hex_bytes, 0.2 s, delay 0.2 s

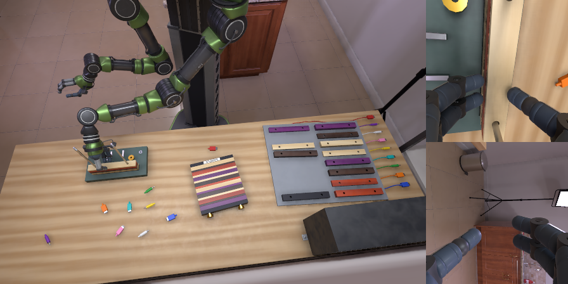R -769 956 804, -90 26 -36, -24 -97 -10, 34, tips 0 -26 146, 12 25 146, -12 25 146. L -480 974 410, 3 98 -21, 10 -21 -97, 25, tips 0 20 143, 12 -23 146, -12 -22 146. Base. Camera 1923, 0 88 47, 100 0 0

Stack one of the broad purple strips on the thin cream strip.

800800800800800800BAE8008008008008008008008008007FE8685C98937FF800C1480083981B8007F38008007F2800800800800
